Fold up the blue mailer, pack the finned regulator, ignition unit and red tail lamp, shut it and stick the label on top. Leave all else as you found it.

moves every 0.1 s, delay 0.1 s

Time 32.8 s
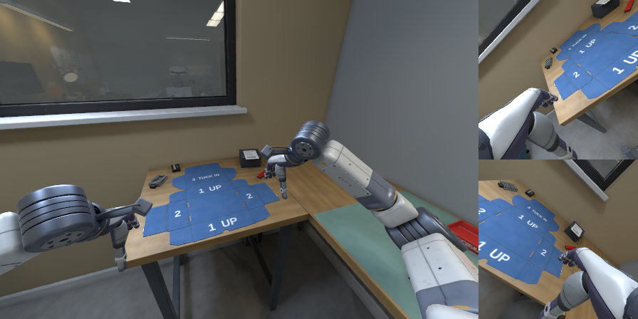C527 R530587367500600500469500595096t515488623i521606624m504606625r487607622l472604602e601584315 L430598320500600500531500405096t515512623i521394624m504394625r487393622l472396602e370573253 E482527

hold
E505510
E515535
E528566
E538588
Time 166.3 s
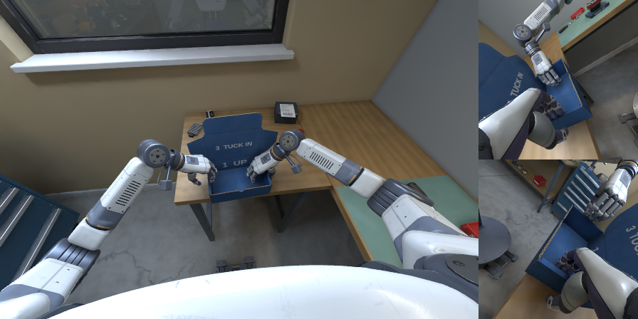C551 R525658344508600502402509481055t515512624i521582625m504582625r487581621l472583609e600604294 L467641331504600502405504468026t515475624i521434625m504434623r488431622l473429609e399619261 E493552

R504492502498490508500t500504500i500495500m500495500r500495500l500496500 L496523500i500490502m500490507
R502497502498493505500t500504500i500495500m500495500r500495500l500496500 L497516500i500489502
Rt500504500i500495500m500495500r500495500l500496500 L498508499496501504500m500489507
Rt500504500i500495500m500495500r500495500l500496500 L498497498i500501499
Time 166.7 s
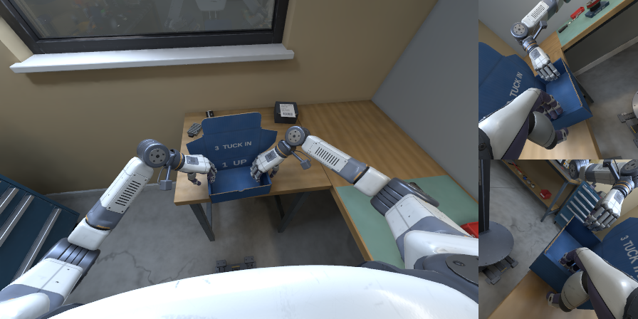C552 R526655343500600500405500469044t515517624i521576625m504576625r487575622l472578609e601603294 L466641330503600502405503468028t515475624i521427627m504436623r488431622l473429609e399619261 E493552

Rt500504500i500495500m500495500r500495500l500496500 L498488498498500501500i500506499m499487506
Rt500504500i500495500m500495500r500495500l500496500 L498481500501497497500i500506499
Rt500504500i500495500m500495500r500495500l500496500 L498479502503495495500m500501498
Rt500504500i500495500m500495500r500495500l500495500 L498486501503497496500m500507496
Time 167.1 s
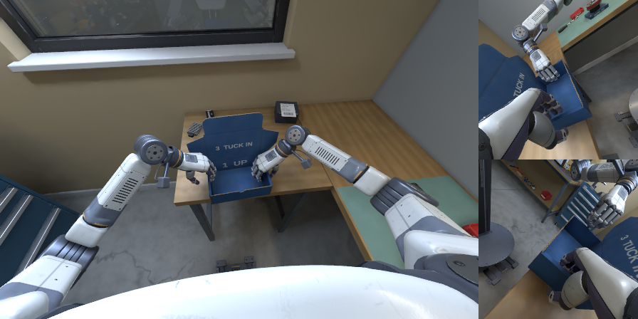C552 R527655343500600500405500469032t515522624i521569625m504570625r487569622l473573609e601603293 L466636328503600500406503467034t515475624i521430626m504422631r488431622l473429609e398617260 E493552

Rt500504500i500495500m500495500r500495500l500495500 L499496500501499498500i500501500m500508496
Rt500504500i500495500m500495500r500495500l500495500
Rt500504500i500495500m500495500r500495500l500495500
Rt500504500i500495500m500495500r500495500l500494500 Lm500501499
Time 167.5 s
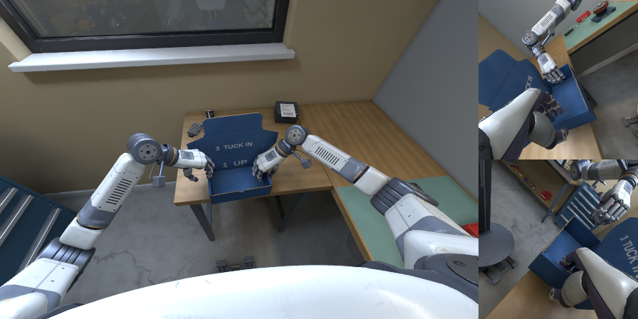C552 R527655343500600500405500469021t515527624i521563625m504563625r487562622l473567609e601603293 L466633329507600503407507464029t515475624i521431626m504431626r488431622l473429609e397617260 E493552

Rt500505500i500495500m500495500l500494500
Rt500505500r500498500
Rt500505500
Rt500505500l500499500
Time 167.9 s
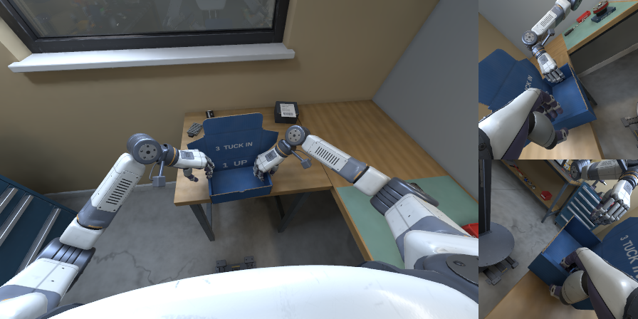C552 R527655343500600500405500469010t515532624i521557626m504557625r487557622l473560609e601603293 L466633329507600503407507464028t515475624i521432626m504432625r488431622l473429609e397617260 E493552

Rt500507498i500495498m500498499r500494500l500494500
Rt501516494i499489496m500496498 L500500500
Rt502517493i499488496m500495498
Rt501515494i499490496r501497499
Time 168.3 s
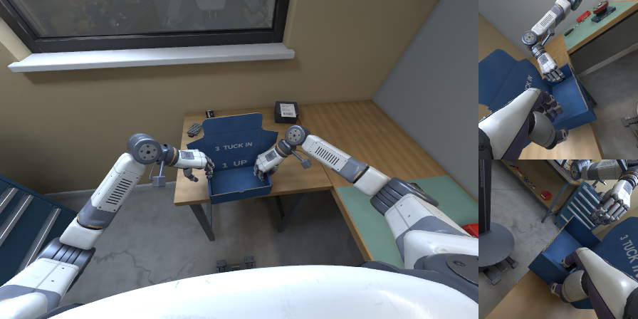C552 R527655343500600500405500469005t515536624i521556625m504556625r487553622l472555610e601603293 L466633329507600503407507464028t515475624i521432626m504432625r488431622l473429609e397617260 E493552

Rt501514495i500489496l500498500
hold
R501499499t501514496i500491497r500498499 L500500498
Rt501513496i499492497m500498499
Rt500511496i499493497
R500500499t500510497i499493498m500499500
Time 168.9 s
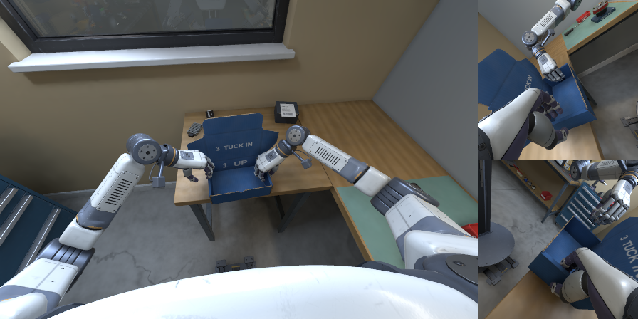C552 R527654342500600500405500469005t516535624i521556625m504554624r488552622l473552610e602603293 L466633328507600503407507464028t515475624i521432626m504432625r488431622l473429609e397617259 E493552

Rt500508497i500494498
Ri500493498r500499499
R499500510500501500500t500508498 L497500510500501500500
R498500525500502500500i500494498 L492499526500502500500
R496500538500503500500 L488499538500503500500
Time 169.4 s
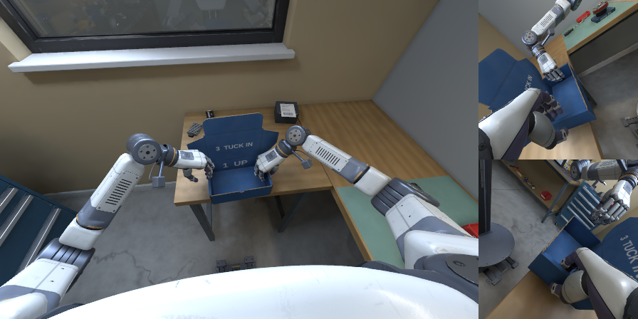C552 R527655343500600500405500469006t515534624i521555626m504555625r487552621l473552610e601603293 L465633330507600503407507465028t515475624i521432626m504432625r488431622l473429609e397617260 E493552

R496501542500503500500i499496498r500499500e476494523 L487500543500503500500
R496500542500503500500t501508498e475492524 L487500542500503500500
R496499541501504500500t501506498i499496499m500499500e473491523 L487498541500503500500
R496500539501504500500i500496499e470491522 L487498540500503500500
